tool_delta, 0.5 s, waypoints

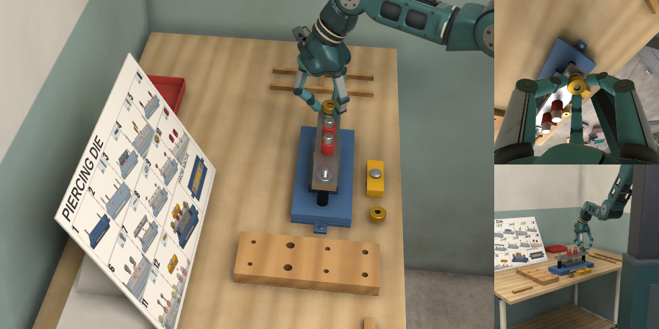R 166 937 1261, 17 99 -1, 98 -17 -4, 32, tips 0 -24 150, 22 13 152, -20 11 151. Base. Camera 1849, 0 66 76, 100 0 0

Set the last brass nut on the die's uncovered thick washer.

R499502493501501500511t500493502i501501500m495503501 B500500500
